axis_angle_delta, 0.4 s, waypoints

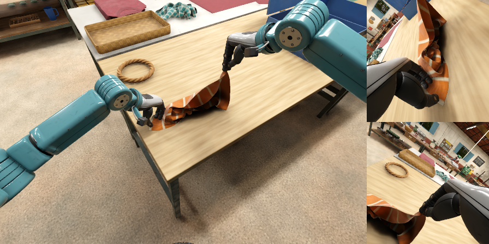R 619 -132 192, 11 19 -97, 92 34 17, 0, tips 11 49 122, 22 46 124, 3 50 127. L 555 102 17, -3 2 -100, -82 57 4, 27, tips 15 -26 124, 21 -69 125, 4 -66 125. Base. Head 0 52. Camera 158 0 516, 61 0 -79, 0 -100 0

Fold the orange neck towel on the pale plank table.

right position: 0.0 0.0 0.0; gripper: 0.0; thumb: 1.0 3.4 -2.1; index: -0.4 -2.5 -1.6; middle: 0.2 -1.7 -1.1
left position: -0.6 0.5 -0.3; rotation: 0.63 0.78 -0.02 1.8; gripper: 1.7; thumb: 0.0 -0.5 0.0; index: 0.0 0.4 0.0; middle: 0.0 0.6 0.0
base: 0.0 0.0 0.0
